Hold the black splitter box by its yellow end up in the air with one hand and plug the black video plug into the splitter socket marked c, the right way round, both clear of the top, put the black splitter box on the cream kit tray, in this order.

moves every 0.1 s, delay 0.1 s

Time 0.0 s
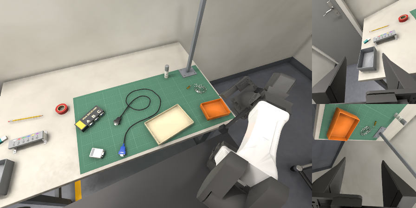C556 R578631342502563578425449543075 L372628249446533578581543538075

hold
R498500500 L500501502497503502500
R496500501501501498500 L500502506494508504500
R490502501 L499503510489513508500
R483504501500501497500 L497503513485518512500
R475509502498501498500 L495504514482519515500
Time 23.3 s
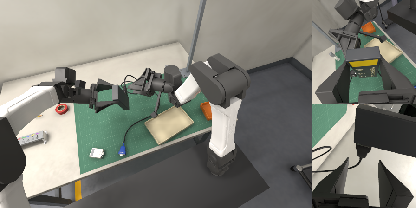C556 R474637364406508533475417450062 L467622344589540522507536407060

R498524514505497471500 L491525496502502531500
R500531512503497469503 L491523495502502533500
R501534511503497469500 L492519494503502533500
R502534512503497469500 L492516496504502533500
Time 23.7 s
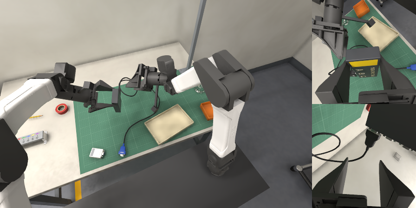C556 R472640369409527532459428444065 L465629344575562522497536407060

R503535513503497469500 L490514498505502533500
R504537514503497468504 L488514499505501533500
R506540514502497468500 L486519500505501533500
R508540513502497468500 L485524501503501533500
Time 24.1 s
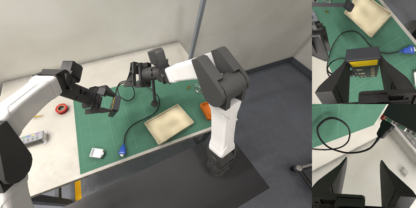C556 R470644375416545532446443439069 L464637341555582519486531406060

R510538513503497468500 L484529500502500533500
R510536514504497468504 L482533500501500533500
R510534515504497469500 L481536502501499534500
R510533516504497469500 L480541504501499534500
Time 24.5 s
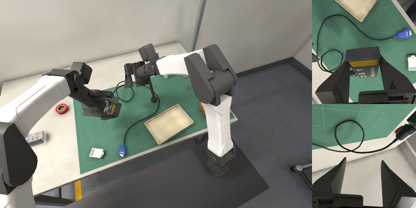C556 R470651380429562533435460435073 L461645340530594518477525406060

R511532516504496469500 L480545504501498535500
R512530515504496470500 L479546503501498535500
R513528512503497473500 L479545503501497535500
R513524507502497477500 L479543503502497535500
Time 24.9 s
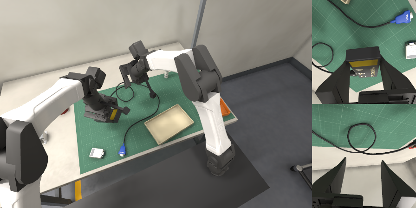C556 R470656386443574535430480431073 L458656339501599516469516406060

R512520503501498483500 L478542504502497535500
L477541504503498535500
L477540504503498535500
R504509499 L477538505504498534500
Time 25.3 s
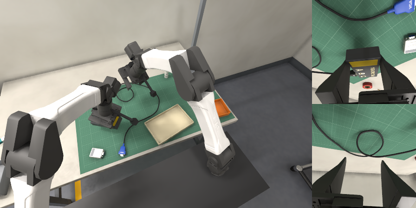C556 R472660388454581536429491430073 L455669337474595514466505406060

L479537506505498530500
L482535509506498524500
L486530511
L489525513
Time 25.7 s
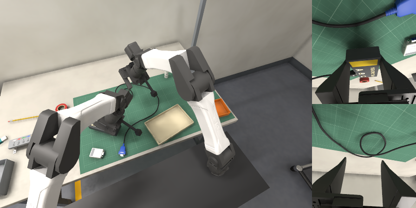C556 R473660388455582536429492430073 L452680335453588513465495406060

L492520513507499508500
L493518511
L493516507
L493514505
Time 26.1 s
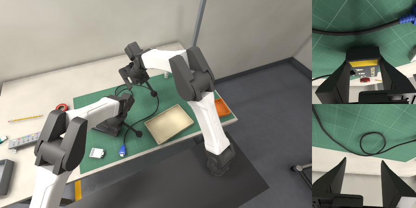C556 R473660388455582537429492430073 L451687337448584516466496406060

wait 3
L494510501
L494514500501499504500
L495518498501499503500
L495521497501500503500
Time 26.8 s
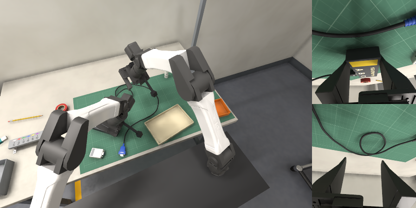C556 R473660388455582537429492430073 L451688338448584516466497406060

L495523497501501503500
L495524496
L496524496500501502515
L497524496499501501500
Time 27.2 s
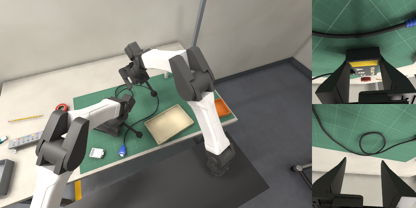C556 R473660388455582537429492430073 L450688338447583518466498406060

hold
R500500500500500500500 L500500500500500500500
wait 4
L504494500500500498500
R500501500 L507485500500500497500
L509471499
L508456497501499496500
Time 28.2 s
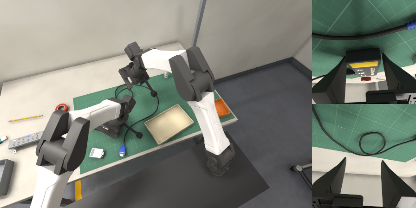C556 R473660388455582537429492431073 L450688338447582519465499406075

R498502498 L498447490501497494500
R497504495500499499500 L485444482501496492500
R494511484498495496500 L468452468499494489500
R491519470497491492500 L452467453494492488500
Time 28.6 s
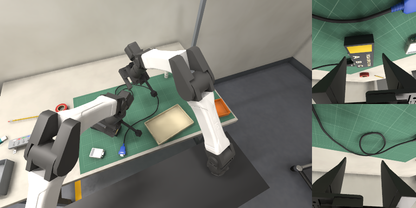C556 R473660387455582537429492430073 L449677335449584518466500406075

R483526452496485488500 L443481447491491487500
R478532436495480483500 L443486446491492486500
R477533426494477480500 L449484447493493484500
R477531422493475479500 L453480448495495483500
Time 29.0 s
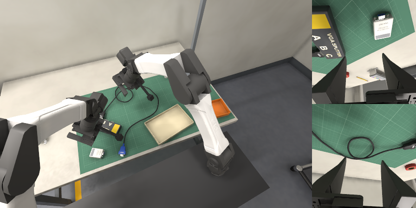C556 R465662377456584531437495422073 L431671318456590504478494403075

R481527424493475478500 L455478448495495483500
R482519428494476478500 L456479446494495483500
R482510433496477479500 L456482442492496484500
R483506437497477480500 L456483438491496483500
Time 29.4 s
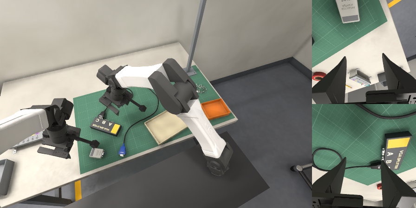C556 R456669354465592516458499409073 L414665303468595496487491401075

R488513447497481482500 L457483437490497484500
R495522459497485485500 L460482441491498484500
R505531475 L469482456494500487500
R510534488 L480484471497502490500
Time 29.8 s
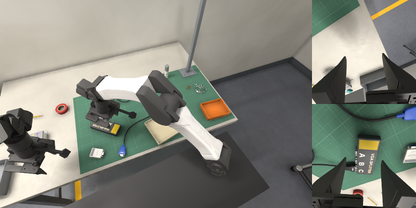C556 R448670338473596508476502403073 L399661287481597486496485401075

R510528498 L491488484
L499490494
hold
hold
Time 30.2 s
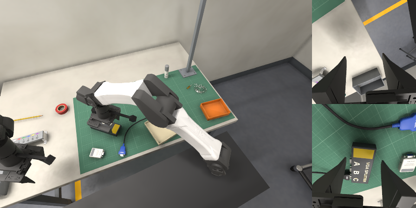C556 R450675335478597506478501403073 L395659280487598482494481402075

R505517504500501497500
R505521504500502497500
R503529504499503498500
R501535504
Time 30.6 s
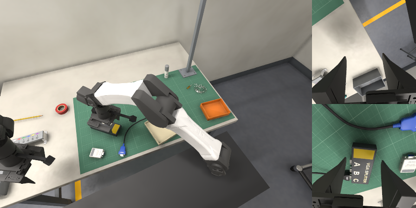C556 R450676336478597507477501403073 L395659280488598482493481402075

R499537503498503499500
R499537501
R499535500498502500500
R498531500
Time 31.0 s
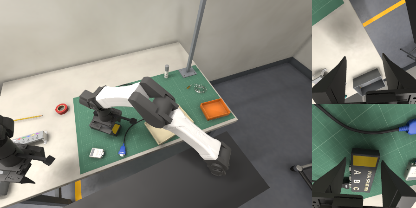C556 R449683336479598506476501403073 L395659280488598482493481402075

R498526500498501501500
R500523500
R502520499
R503517499
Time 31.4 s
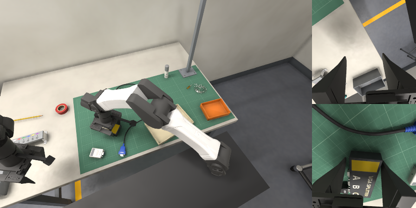C556 R448688337477597506476500403073 L395659280488598482493481402075

hold
hold
R504512499498501499460
R504513499498501499460
R504513499498501499460
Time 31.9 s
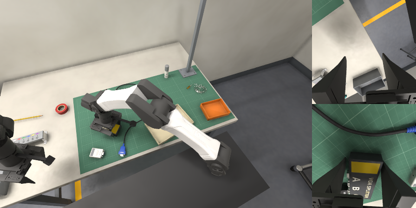C556 R448688337477597506476500403066 L395659280488598482493481402075

R504513499498501498490
R504513499498501498490
R504513499498501498490
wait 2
R504510499499501499500
R500497501499501500500
R496481502500501502500
R494464503501500504500
R494449504502499505500
R503441506502495506500
R514437510503489507500
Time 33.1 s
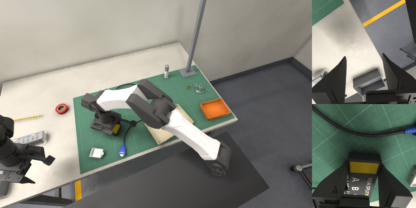C556 R448687337478597505476500403060 L395659280488598482493481402075

R530443515504482507500
R548457518505476505500
R559472520506472503500
R562482521506469503500
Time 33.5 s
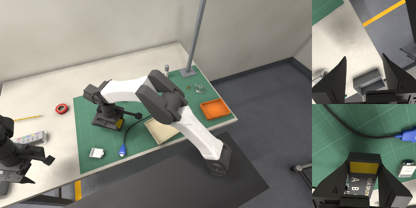C556 R457673338476597504486500401060 L395659280488598482493481402075

R560485520506467504500
R556483521507466506500
R552482522507465507500
R552484522508465508500
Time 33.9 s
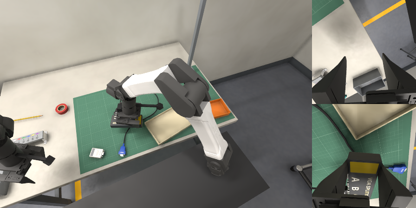C556 R481673342481598499509501400060 L395659280488598482493481402075

R553488520507464507500
R555492518506464505500
R557495516506463504500
R557496515505463503500
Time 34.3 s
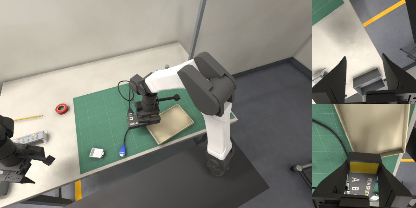C556 R501671346480598497534504406060 L395659280488598482493481402075

R556497514505464504500
R552499514505465504500
R540507511504469503500
R526516507503474503500
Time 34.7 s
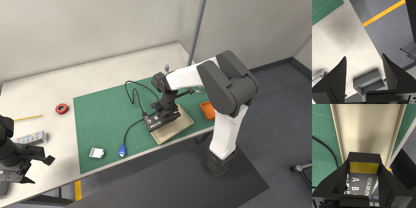C556 R520672350482598494557505418060 L395659280488598482493481402075

R511521504501481503500
R500521503501486503500
R495518503500491503500
hold
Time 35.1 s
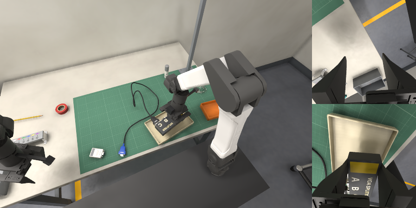C556 R529676351484598492571505430060 L395659280488598482493481402075

hold
hold
hold
hold
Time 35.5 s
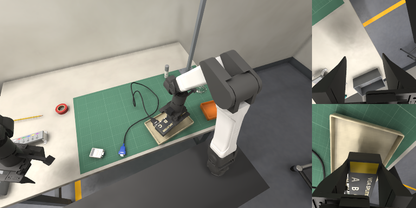C556 R528679352484598492573507432060 L395659280488598482493481402075

R496506496498499502500
R496509495498500502500
R498514496499500500500
R500518496500500499500
R500520497
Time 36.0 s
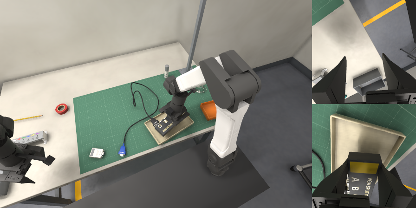C556 R528680352484598492573507432060 L395659280488598482493481402075

R500520498500500499500
R499519499
R498517500
R498516500
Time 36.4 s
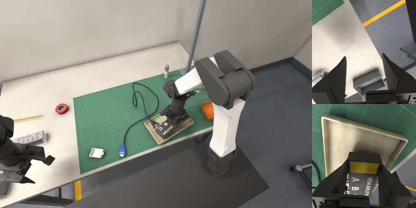C556 R528685352485599492574505433060 L395659280488598482493481402075

R498515500
R498514499
R498512499
R500511498
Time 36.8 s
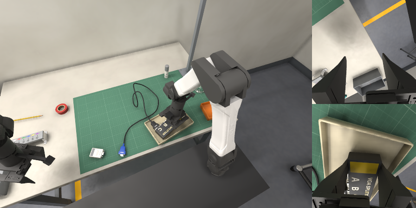C556 R528688352485598492574506433060 L395659280488598482493481402075

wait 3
R502512497
R503513496499500498500
R503514496
R503515496
hold
R503514496499500498511
hold
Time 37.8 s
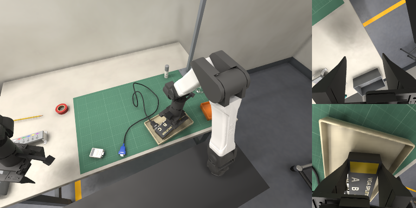C556 R528688353484598492574507433060 L395659280488598482493481402075

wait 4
R502512497
R500505501501500499500
R497497505502500500500
R497487505
R497477505
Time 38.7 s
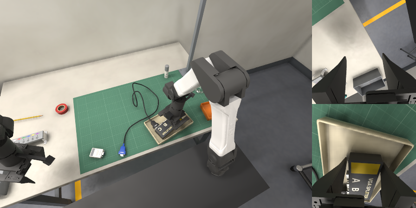C556 R528688353485599493574506433070 L395659280488598482493481402075

R498466505503502501500
R500456505503504501500
R508453505504509501500
R517457502503514501500
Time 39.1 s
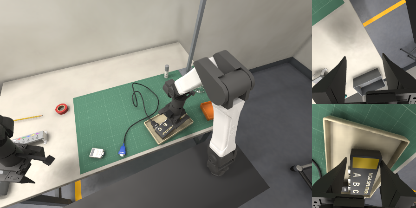C556 R528683353484599494573508432071 L395659280488598482493481402075

R527461500503520500500
R534464501503525500503
R536464501504528500500
R535464501504530501500
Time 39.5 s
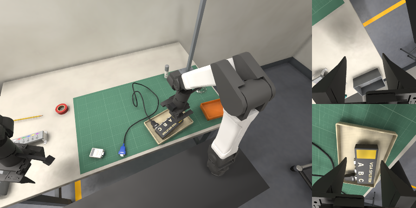C556 R532670356481598502563514424072 L395659280488598482493481402075

R534464500504530501500
R532465500504529501500
R527470500503525501500
R521475501503520501500
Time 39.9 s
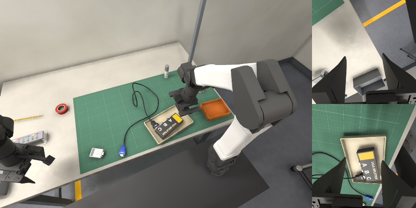C556 R541660357481597513541520411074 L395659280488598482493481402075

R513481503503514501500
hold
hold
R503492502501504500500
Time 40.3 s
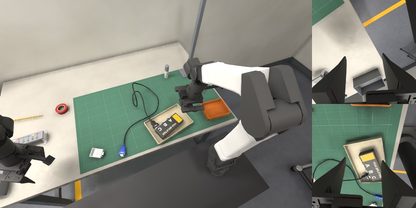C556 R546655357482597517528522406074 L395659280488598482493482402075

R502492503
hold
hold
hold
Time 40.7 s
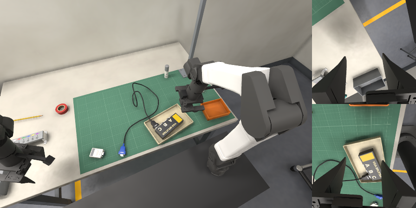C556 R546655357482597517526521406074 L395659280488598482493482402075

hold
hold
hold
hold
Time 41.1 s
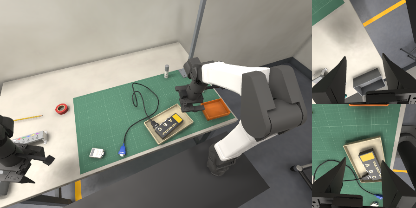C556 R546655357482597517526521406074 L395659280488598482493482402075

hold
hold
hold
hold
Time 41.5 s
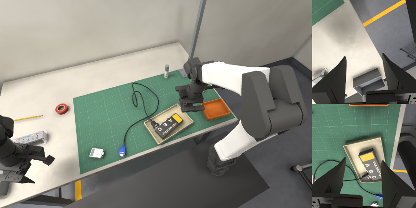C556 R546655357482597517526521406074 L395659280488598482493482402075

done
